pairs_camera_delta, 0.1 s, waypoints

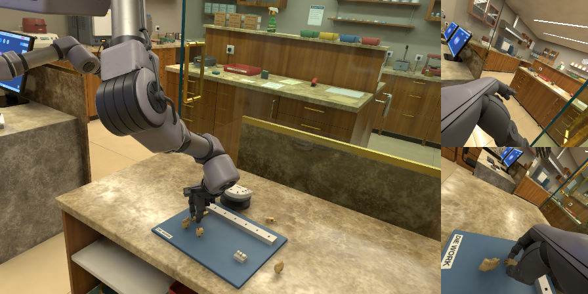R -69 200 942, -11 91 40, -36 -41 84, 2, tips 15 34 124, 21 58 126, 5 44 67, -11 40 60, -27 38 55. L -369 -283 1284, 70 31 64, 52 40 -76, 96, tips 15 12 123, 26 -105 124, 5 -106 125, -16 -106 122, -40 -102 103. Base. Camera 580, 9 -92 -39

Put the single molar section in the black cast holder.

R: position x=-2 y=+0 z=+0 rotation rx=+0.1 ry=-10.1 rz=-5.1 grip=-1 thumb thumb_x=+1 thumb_y=+5 thumb_z=-1 index index_x=+0 index_y=-5 index_z=-2 middle middle_x=+0 middle_y=+0 middle_z=-1 ring ring_x=+0 ring_y=+0 ring_z=-1 little little_x=+0 little_y=+0 little_z=-1 | L: position x=+0 y=+0 z=-1 rotation rx=-0.2 ry=+0.0 rz=+0.0 | base forward=+0 left=+0 turn_left=+0.0
